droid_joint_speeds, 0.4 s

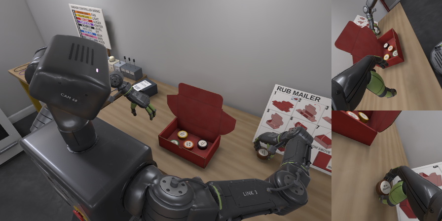R joints 64 40 -66 45 104 -62 -70, 613 -323 35, 5 -3 -100, 49 87 0, 45, tips 15 14 124, 24 75 125, 6 74 125, -10 40 60, -21 41 54. L joints 36 59 -31 117 85 -74 -30, 418 219 147, 9 4 -100, -34 94 1, 75, tips 15 -2 124, 24 -92 125, 7 -92 126, -10 -40 66, -22 -39 59. Torso joints 427. Base. Camera -102 -349 797, 60 49 -64, 59 -80 -6

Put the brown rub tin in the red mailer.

[0.03, 0.03, 0.01, 0.06, -0.02, -0.03, 0.06, 0.68, 0.000, 0.000, 0.000, 0.000, 0.000, 0.000, 0.000, 0.000, 0.000, 0.000, 0.000, -0.004, 0.000, 0.001, -0.003, 0.00, 0.00, 0.00, 0.00, 0.00, 0.00, 0.00, 0.22, 0.000, 0.000, 0.000, 0.000, 0.000, 0.000, 0.000, 0.000, 0.000, 0.000, 0.000, 0.000, 0.000, 0.000, 0.000, 0.000, 0.000, 0.000, 0.000]
